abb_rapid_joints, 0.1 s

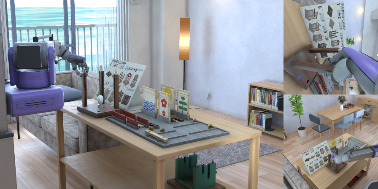R joints -61 88 228 -53 -91 42, 521 523 1003, 10 -62 -78, 99 12 3, 19, tips 15 30 123, 24 65 123, 6 64 124, -8 30 70, -17 31 62. Torso joints 696. Base. Camera -514 -1709 1399, 53 82 -21, 84 -54 -1
MoveAbsJ [-61.1,87.7,228.5,-52.7,-91.2,41.6], vmax, fine, tool0;
g_MoveTo 19.5;
Set_thumb [14.6,29.8,122.5];
Set_index [23.6,64.7,123.2];
Set_middle [6.2,63.7,123.8];
Set_ring [-8.1,29.9,70.2];
Set_little [-17.3,31.0,62.4];
Set_torso [695.6];
Set_base [0.0,0.0,0.0];

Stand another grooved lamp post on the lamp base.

g_MoveTo 22.8;
Set_thumb [14.5,27.9,122.7];
Set_index [23.9,66.8,123.2];
Set_middle [6.2,64.5,123.4];
Set_ring [-8.3,29.9,69.2];
Set_little [-17.3,31.1,63.7];
Set_base [0.1,-0.1,0.0];
